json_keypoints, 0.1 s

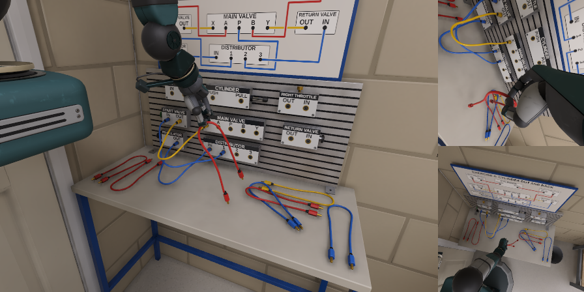R 445 -95 269, 6 -39 -92, 96 29 -6, 0, tips 18 37 107, 19 52 108, 7 45 63. Camera -61 -391 466, 82 42 -39, 47 -88 2
{"arm": {"points": [437.9, -48.1, 379.0, 435.3, -97.8, 269.4, 454.4, -92.1, 268.1], "thumb": [18.0, 36.7, 106.6], "index": [19.2, 52.0, 107.8], "middle": [6.6, 44.7, 63.0]}}

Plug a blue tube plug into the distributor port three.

{"arm": {"points": [437.6, -48.7, 378.9, 434.9, -98.7, 269.4, 454.0, -93.1, 268.2], "thumb": [21.0, 57.8, 92.9], "index": [23.5, 33.1, 93.2], "middle": [6.4, 44.5, 63.6]}}
